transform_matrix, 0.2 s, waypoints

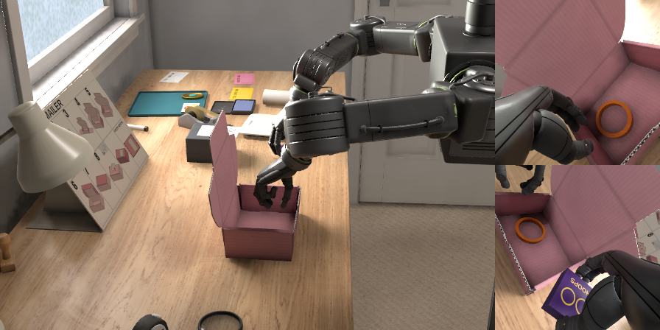R 429 -151 907, -19 -9 -98, 89 41 -21, 49, tips 12 9 104, 20 70 105, 5 70 106, -8 36 47, -18 35 43. L 445 65 875, -5 1 -100, -99 15 5, 18, tips 13 -24 104, 20 -54 105, 5 -55 105, -8 -34 55, -18 -33 50. Base. Camera 282 1381 1590, 15 -89 -43, -99 -16 -2
right matrix: -0.418 0.888 -0.189 0.429 0.908 0.409 -0.087 -0.151 0.000 -0.208 -0.978 0.907; gripper: 0.049; thumb: 0.012 0.009 0.104; index: 0.020 0.070 0.105; middle: 0.005 0.070 0.106; ring: -0.008 0.036 0.047; little: -0.018 0.035 0.043
left matrix: -0.152 -0.987 -0.053 0.445 -0.988 0.152 0.010 0.065 -0.001 0.054 -0.999 0.875; gripper: 0.018; thumb: 0.013 -0.024 0.104; index: 0.020 -0.054 0.105; middle: 0.005 -0.055 0.105; ring: -0.008 -0.034 0.055; little: -0.018 -0.033 0.050
base: 0.000 0.000 0.000

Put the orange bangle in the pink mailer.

right matrix: -0.382 0.909 -0.168 0.439 0.924 0.374 -0.074 -0.129 -0.004 -0.183 -0.983 0.898; gripper: 0.034; thumb: 0.016 0.047 0.093; index: 0.018 0.049 0.101; middle: 0.005 0.052 0.101; little: -0.018 0.034 0.044
left matrix: -0.213 -0.964 -0.157 0.426 -0.977 0.210 0.035 0.115 -0.001 0.161 -0.987 0.899; gripper: 0.019; little: -0.018 -0.033 0.049
